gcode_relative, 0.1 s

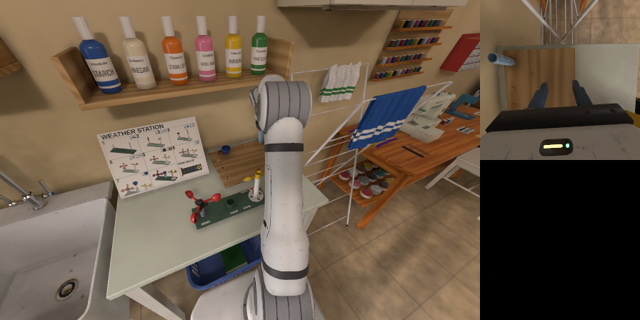R 626 -277 194, 3 -34 -94, -99 -12 1, 49. Base. Camera 3 119 660, 71 -27 -65, -36 -93 0

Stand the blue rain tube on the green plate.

G91 G1 X12.9 Y-6.0 Z-3.8 A-1.1 B-0.3 C6.3 S49.1
